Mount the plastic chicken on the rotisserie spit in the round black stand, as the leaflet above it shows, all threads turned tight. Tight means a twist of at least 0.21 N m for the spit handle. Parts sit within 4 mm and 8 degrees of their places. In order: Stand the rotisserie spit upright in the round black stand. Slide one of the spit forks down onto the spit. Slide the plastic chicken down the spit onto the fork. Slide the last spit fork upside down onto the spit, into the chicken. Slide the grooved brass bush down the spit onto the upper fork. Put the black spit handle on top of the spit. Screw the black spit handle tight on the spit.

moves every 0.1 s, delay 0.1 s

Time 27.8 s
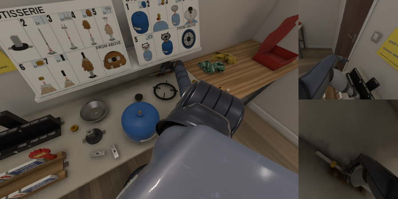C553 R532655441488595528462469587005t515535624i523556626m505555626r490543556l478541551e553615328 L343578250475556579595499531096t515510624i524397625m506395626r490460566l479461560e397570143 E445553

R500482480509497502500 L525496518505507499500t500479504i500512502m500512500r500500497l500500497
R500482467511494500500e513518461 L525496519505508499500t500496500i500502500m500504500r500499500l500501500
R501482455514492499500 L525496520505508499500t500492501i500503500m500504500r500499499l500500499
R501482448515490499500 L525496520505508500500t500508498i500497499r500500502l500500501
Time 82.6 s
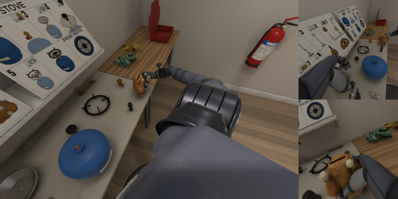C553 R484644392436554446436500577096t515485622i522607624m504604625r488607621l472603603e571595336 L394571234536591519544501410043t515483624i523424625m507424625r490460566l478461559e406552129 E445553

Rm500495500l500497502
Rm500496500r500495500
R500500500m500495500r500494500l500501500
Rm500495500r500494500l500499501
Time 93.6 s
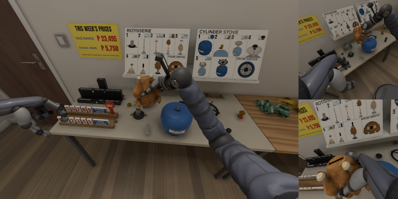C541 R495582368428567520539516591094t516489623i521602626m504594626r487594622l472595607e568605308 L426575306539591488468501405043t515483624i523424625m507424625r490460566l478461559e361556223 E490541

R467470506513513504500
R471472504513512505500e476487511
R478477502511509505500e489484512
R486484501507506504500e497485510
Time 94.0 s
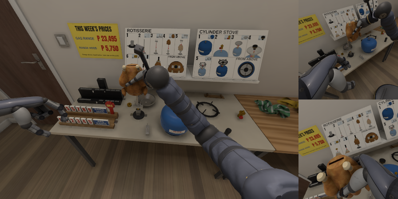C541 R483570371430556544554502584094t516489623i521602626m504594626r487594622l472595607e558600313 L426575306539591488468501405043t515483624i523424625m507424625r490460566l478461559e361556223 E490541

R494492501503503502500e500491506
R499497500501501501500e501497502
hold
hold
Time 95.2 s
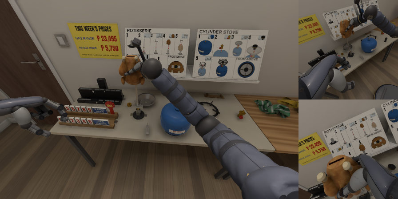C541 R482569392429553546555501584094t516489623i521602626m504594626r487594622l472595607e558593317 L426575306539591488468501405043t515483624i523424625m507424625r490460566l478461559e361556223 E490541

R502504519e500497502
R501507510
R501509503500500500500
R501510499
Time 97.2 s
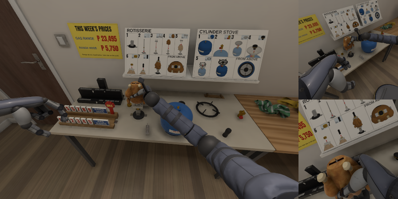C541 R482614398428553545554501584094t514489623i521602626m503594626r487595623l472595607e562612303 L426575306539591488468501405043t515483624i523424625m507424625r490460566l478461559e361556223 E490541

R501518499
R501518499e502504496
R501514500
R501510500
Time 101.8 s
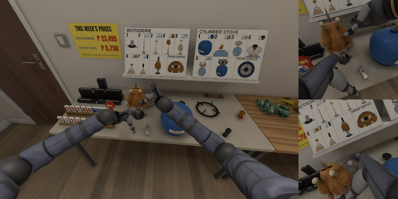C541 R497613389428553545554501584096t515475615i521619616m504619618r487619614l471616594e577614297 L483642358542591498496500400094t515508624i524398625m507399625r490460566l478461559e401599280 E490541

L512515512500498500500
L505507506e508501505
Le501499502
L500499500501499500500
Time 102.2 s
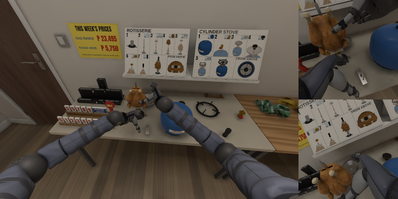C541 R497613389428553545554501584096t515475615i521619616m504619618r487619614l471616594e577614297 L486646362542591499498499400094t515508624i524399625m507399625r490460566l478461559e405601283 E490541

hold
hold
L506510500
L513520501
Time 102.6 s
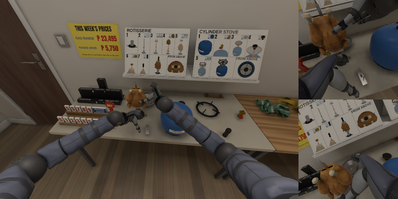C541 R497612389428553545554501584096t515475615i521619616m504619618r487619614l471616594e577614298 L487648362542591500498500400094t515508624i524399625m507399625r490460566l478461559e407602283 E490541

L518526501
L519527502500501501500m500501500
L516524501t500495501i500503500m500503500
L512518500t500498500m500502500
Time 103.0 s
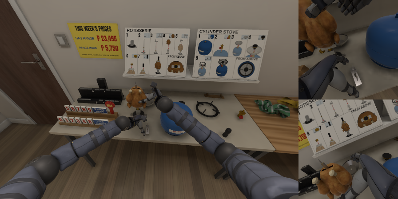C541 R497613389428553545554501584096t515475615i521619616m504619618r487619614l471616594e577614297 L495659362542591499497500400092t515507625i524399626m507400625r490460566l478461559e415607283 E490541

L508513500t500496501i500502501m500503501
L506511500t500501499i500499500m500499500
L503507500
Li500500499
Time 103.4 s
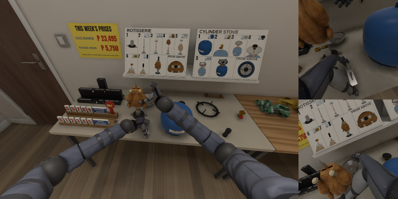C541 R497613389428553545554501584096t515475615i521619616m504619618r487619614l471616594e577614298 L498663362542591499497500400088t515504625i524401626m507401625r490460566l478461559e418609283 E490541

hold
Lt500495500i500503500m499505500
L500500500t500494500i500505500
Lt500494500i500505500m500506500
Lt500494500i500505500m500506500
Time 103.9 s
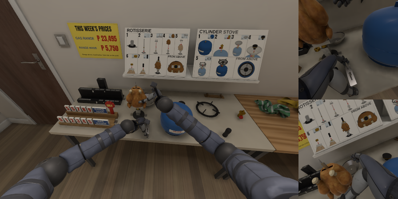C541 R497613389428553545554501584096t515475615i521619616m504619618r487619614l471616594e577614298 L498663362542591499497500400081t515500624i523405625m506404625r490460566l478461559e418609283 E490541

Lt500494500i500505500m500506500
Lt500494500i500505500m500505500
Lt500494500i500505500m500505500
Lt500499500i500501500m500505500
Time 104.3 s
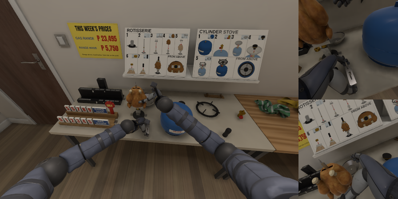C541 R497613389428553545554501584096t515475615i521619616m504619618r487619614l471616594e577614298 L498663362542591499497500400070t515495624i523410625m507411625r490460566l478461559e418609283 E490541

Lt500494500i500503500m500503500
Lt500486500i500506500m499505500r500500497l501500498
Lt501480499i500509500m499508499
Lr500500497l501500497
Lt501481499i499510500m500510499r500500497
Lr500500497l500500498
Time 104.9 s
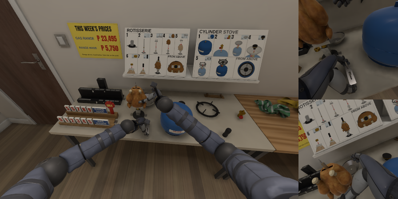C541 R497613389428553545554501584096t515475615i521619616m504619618r487619614l471616594e577614298 L498663362542591499497500400067t515493624i524411625m506411625r490460562l479461556e418609283 E490541

Lr500500497l500500498
hold
Rt500501501i500498501m501499500r500498500 Lr500499497l500499498
Rt502505504i501494504m501496502r500481503l501492506
Rt501508506i502490507m502492505r501439492l503462513 Ll500499498
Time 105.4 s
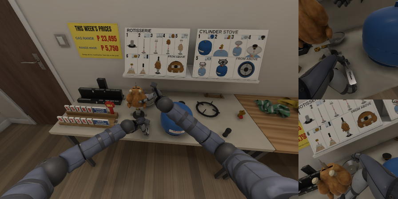C541 R497613389428553545554501584096t515476617i521617618m504618619r487614615l472614595e577614298 L498663362542591499497500400067t515493624i523411625m507411625r491460558l479460553e418609283 E490541

Rt502510506i502489506m502490506r502427466l506431496 Lr499499498l500499498
Rt499509504m502491505r502446451l506434464
Rr502480461l506463456
Rm500498501l502491471 Lr500498499l500499499
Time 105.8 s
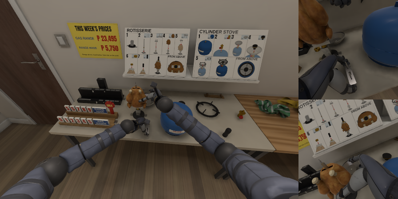C541 R497613389428553545554501584096t516487623i523602625m507607625r489540572l479538571e577614298 L498663362542591499497500400067t515493624i523411625m507411625r490459556l478459551e418609283 E490541

Ri501504499
Rr500500498
Rl500500498
hold
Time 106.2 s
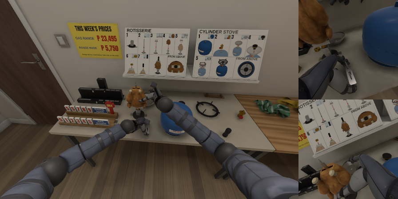C541 R497613389428553545554501584096t515488623i524605625m506607625r490540566l479538561e577614298 L498663362542591499497500400067t515493624i523411625m507411625r490457556l478458551e418609283 E490541

hold
Rl500501499
hold
Rl500501499
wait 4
R502494494503499501500t500502500i500499500m500497500
R503488488506498502500t500504501i500496501m500495500 L500499500
R503486485507497503500t500508502i500498500m500498500l501500499 L500492499e496495503
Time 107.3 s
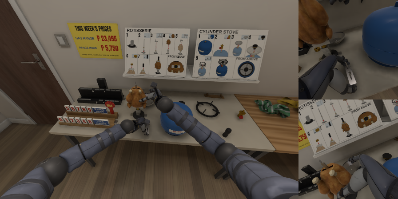C541 R497611387427551546553499585096t515489623i524603625m506605625r490540566l478539560e579615296 L498663362542591499497500400067t515493624i523411625m507411625r490457556l478458551e419609283 E490541

R502486485506497503500t500513503i500498501m500496501r500500498l501500498 L500483500499500499500e493491504
R501486485506497503500t500503501i500501499m500496500r500500499l501500500 L498476500496499496500e491490504
R500487485507497503500t500502500m500495500r500500501 L494474499493498493500e489490503
R500487486507497503500i500500499m500496500r500500501l500500501 L492472498490497490500e486489502
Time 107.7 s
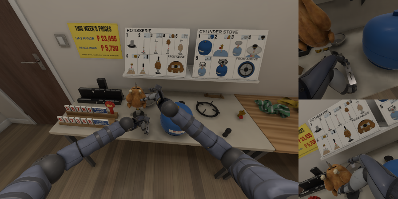C541 R498605381423543547550493587086t515498625i523598626m506600625r490540565l479539559e583616291 L497656362545589496498496400067t515493624i523411625m507411625r490457556l478458551e415605284 E490541

R500486486507497503500t500501499i500498499m500495500 L491471497488496487500e486489502
R499486486507497503500t500502499i500496500m500495500 L491470498487496487500
R499487486507497503500t499503500i500496500m500495500 L491470498486497487500
R499487486507497503500t499504500i500495500m500496500 L491470497486497487500
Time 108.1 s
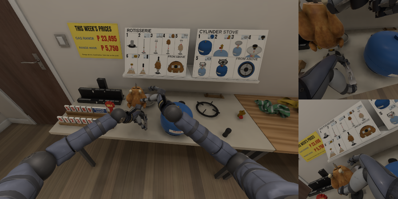C541 R497599375420535548546486588081t516499624i523596626m506594625r490540566l479539560e586618288 L494643361561578484502478402067t515493624i523411625m507411625r490457556l478458551e409600285 E490541

R498487486506497503500t500505500m500495500 L491470497487496487500
R498486487507497503500i500496500 L491470497487496487500
R498487487507497503500t500504500i500495500m500495500e505501493 L491471497487497486500
R498487486507497503500t500504500 L491471497487497487500
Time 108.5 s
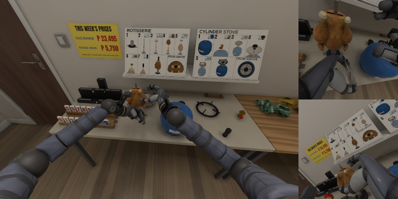C541 R497592369416527548543479588070t515504624i523590625m506589625r490540566l479539560e588619284 L491630359576560474501459409067t515493624i523411625m507411625r490457556l478458551e405598284 E490541

R497487486506497503500t500504500i500496500m500495500 L492471497486496487500
R497487487506497503500t500504500i500495500 L492471497486496487500
R497487487507496503500t500503500i500498500 L491472496487497487500
R498487486507496503500t500512499i500494500m500494499r500500498l500500498 L491472496487497487500
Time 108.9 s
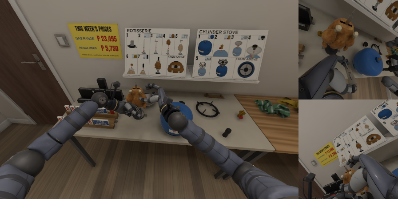C541 R495587363413519546540472587060t515509624i523584625m506584625r490540566l479539560e589621281 L487616357587538468496441419067t515493624i523411625m507411625r490457556l478458551e403597284 E490541

R498486486507497503500t500504500m500495500r500500499l501500500 L492471496487496487500
R497485484508497503500t500504500i500495500r500500501l501500500 L492471496487496487500t502481498
R496483482509496504500t500503500m500498500r500500501 L492472496487497487500
R495478478511495505500t501513499i500495500m500494499r500500498l500500498e498506491 L492472496487497487500e494498497
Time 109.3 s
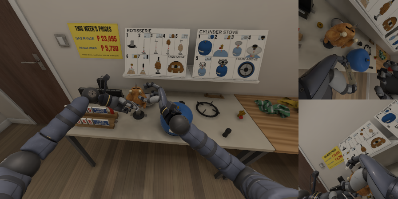C541 R494580356410510543537464586049t515515624i523579626m506579625r490540566l479539559e588623277 L484603356594514468488428431067t515493624i523411625m507411625r490457556l478458551e401597282 E490541

R495475476512494506500t500503500i500498500m500498500r500500499l499500500 L493471496486496487500e493498496
R496480480510495505500t500497500i501500500m500501500r500500501l500500501 L493471495487496487500e494500496
R497486486507496503500 L493472495487497487500e495501495
R498493493504498502500i500501500r500500501 L493472495487497486500
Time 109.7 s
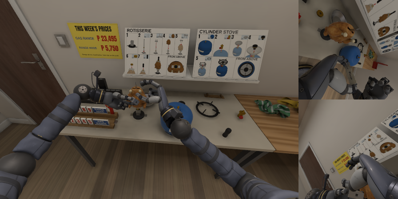C541 R492571347407497537534453582043t515519624i524577626m506577625r490540566l479539559e587625274 L481590354596490473476419446067t516493624i523411625m507411625r490457556l478458551e398596281 E490541

L493471495487496486500
Rt500499500 L493471495487496487500
L494471495487497488500
L495477496489497489500
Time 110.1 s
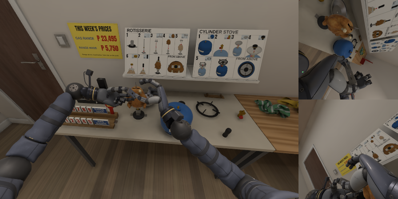C541 R492569346407495536533452581047t515516624i523578626m506578625r490540566l479539560e586626273 L478576352593467483463416461067t516493624i523411625m507411625r490457556l478458551e396597278 E490541

L496482497492498491500
L497490498496499495500
hold
hold
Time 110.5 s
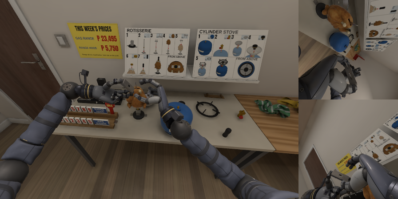C541 R492569346407495536533452581047t515516624i523578626m506578625r490540566l479539560e586626273 L476569352589456489455417468067t516493624i523411625m507411625r490457556l478458551e395598277 E490541

hold
hold
R489498503500499499500
R479497506
R476497507500499499500t500505500i500497500m500498500r500500499l500500499
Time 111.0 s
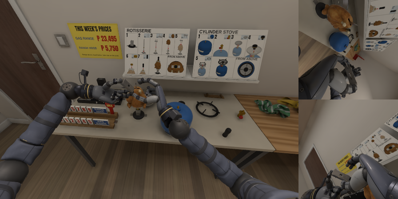C541 R487569348406496535532452581047t515516624i523578626m506578625r490540566l479539560e582626277 L476569352589456489455417468067t516493624i523411625m507411625r490457556l478458551e395598277 E490541

R479498507t500503500i500496500m500497500r500500499
R485499505t500503500i500498500m500499500
R490499503t500509499i500495499m500495499r500500498l500500499
R495500501t500502500i500498500m500499500r500500501l500500501
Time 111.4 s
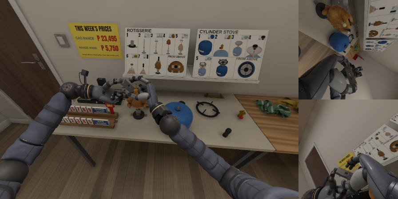C541 R480568350406497534532451582039t515521624i523574625m506575625r490540565l479539559e576626281 L476569352589456489455417468067t516493624i523411625m507411625r490457556l478458551e396598277 E490541

Rt500508499i500495499m500496499r500500499l500500499 Lt500481499
Rt500496501i500501501m500500501r500500501l500500501
Rt500501501i500497501m500497501
Rt500502501i500496501m500497501r500500501
Rt500505500i500493500m500495500
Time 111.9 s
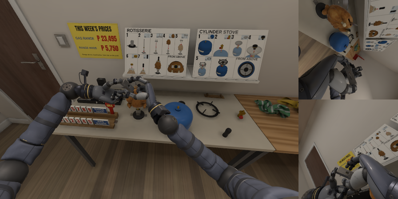C541 R480568350406497534532451582033t515523625i523571626m506572625r490540566l478539559e575626281 L476569352589456489455417468067t515493624i523411625m507411625r490457556l478458551e396598277 E490541

Rt500506500i500492499m500495500
Rt500505500i500493500m500495500
Rt500505500i500498500m500495500
Rt499500500m500495500
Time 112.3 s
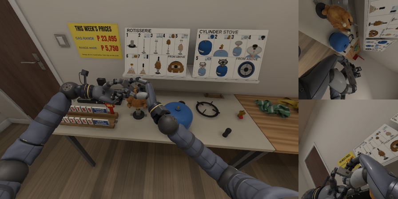C541 R480568350406497534532452582021t515529625i524564626m506566625r490540566l478539560e576626281 L476569352589456489455417468067t514493624i523411625m507411625r490457556l478458551e396598277 E490541

Rm500495500
Rt500506498i500494498m500498499
Rt501514496i499491498m500496498r500501498l501500498
Rt502521493i498488496m500493496r500500497
Rm500492496l501501497 Lt503481499
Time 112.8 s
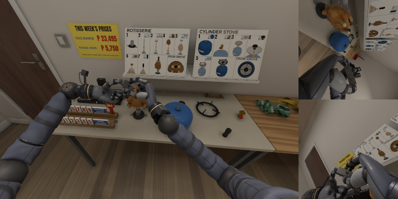C541 R480568350406497534532451582018t515531624i524563626m506564625r490541565l479539559e575626281 L476570351589456489455417468067t514493624i523411625m507411625r490457556l478458551e396598277 E490541

Ri498488496r500500497
Rr500500497l501500498
Rr500500497l500500498
Rr500500497l500500498
hold
Rr500501497l500501498 Lt502486500i500508501m499507500
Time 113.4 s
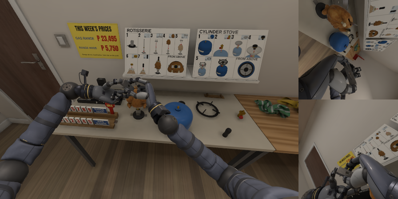C541 R480568350406497534532452582017t515531624i524563626m506563625r490540559l479540554e575626281 L476569351589456489455417468067t515493624i523411625m506411625r490457556l478458551e396598277 E490541

Lt501495500i500503500m500502500
Lt500501500i500499500m500499500
Rr499501498l500501498 Lt500502500i500498500m500498500
Lt500503500i500497500m500497500
Lt500504500i500496500m500496500
